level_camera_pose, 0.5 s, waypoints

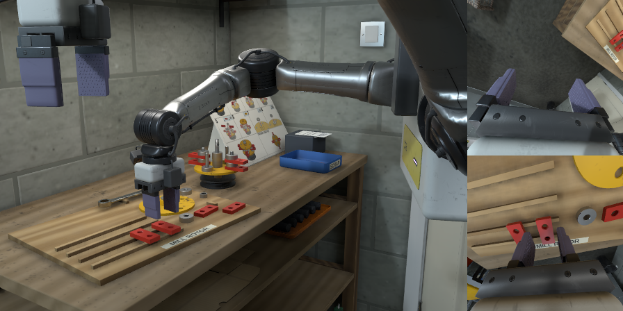R -154 339 948, 0 100 0, 64 0 77, 41. L -188 52 553, 0 100 0, 21 0 98, 94. Base. Camera 404, 0 23 97, 100 1 0
R461585487500600500564500577041 L453513388500600500521500598094 B500500500

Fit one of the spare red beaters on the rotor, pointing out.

R461589488500600500564500577041
